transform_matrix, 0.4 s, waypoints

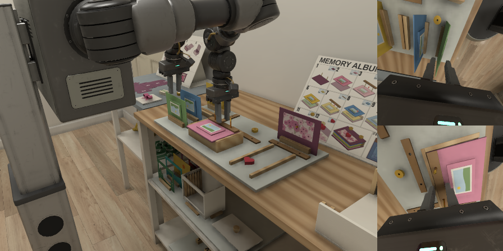R 508 -33 86, 0 -1 -100, -100 1 0, 26. L 437 182 159, 2 14 -99, -100 0 -2, 24. Base. Camera -115 -812 512, 47 78 -41, 84 -54 -5
right matrix: -0.009 -1.000 0.001 0.508 -1.000 0.009 -0.015 -0.033 0.015 -0.001 -1.000 0.086; gripper: 0.026
left matrix: 0.006 -1.000 0.024 0.437 -0.990 -0.003 0.141 0.182 -0.141 -0.024 -0.990 0.159; gripper: 0.024
base: 0.000 0.000 0.000

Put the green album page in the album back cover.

right matrix: -0.009 -1.000 0.002 0.502 -1.000 0.009 -0.014 -0.071 0.014 -0.002 -1.000 0.124; gripper: 0.034
left matrix: 0.007 -1.000 0.027 0.437 -0.989 -0.002 0.148 0.182 -0.148 -0.028 -0.989 0.133
